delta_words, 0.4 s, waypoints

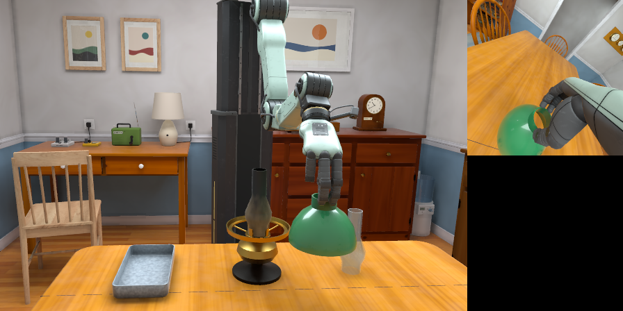R 208 233 817, 0 100 0, -8 0 -100, 47, tips 20 22 149, 32 87 150, 8 88 150, -14 52 67. Camera 1246, 0 18 98, 100 -2 0

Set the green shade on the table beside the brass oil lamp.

R left 1 down 101 tipaway 0 close 15t502523496i498488498m500489497r500500500
